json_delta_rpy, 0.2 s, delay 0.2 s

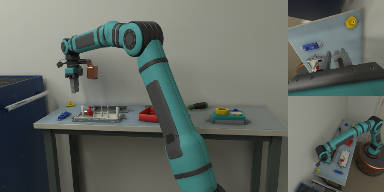R 626 601 108, 0 -1 -100, 100 -6 0, 32. Camera -713 104 379, 97 10 -22, 10 -99 -2

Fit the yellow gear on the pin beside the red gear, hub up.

{"arm": {"position": {"x": 21.3, "y": 17.3, "z": -18.1}}}
